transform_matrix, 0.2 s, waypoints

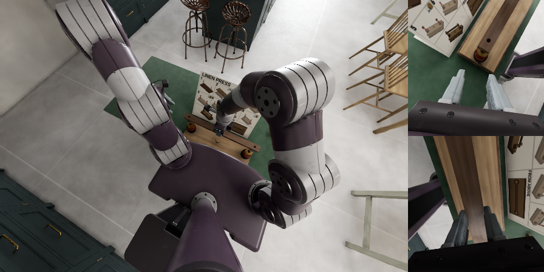R 276 76 219, 0 -1 -100, 100 -1 0, 31. L 260 359 260, 16 -44 -88, -94 -35 0, 42. Base. Camera -9 28 860, 32 16 -93, 45 -89 0
right matrix: 0.008 1.000 -0.001 0.276 1.000 -0.008 -0.007 0.076 -0.007 -0.001 -1.000 0.219; gripper: 0.031
left matrix: 0.306 -0.938 0.165 0.260 -0.827 -0.348 -0.442 0.359 0.472 -0.001 -0.882 0.260; gripper: 0.042
base: 0.000 0.000 0.000

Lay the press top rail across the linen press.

right matrix: 0.008 1.000 -0.001 0.276 1.000 -0.008 -0.007 0.077 -0.007 -0.001 -1.000 0.216; gripper: 0.000
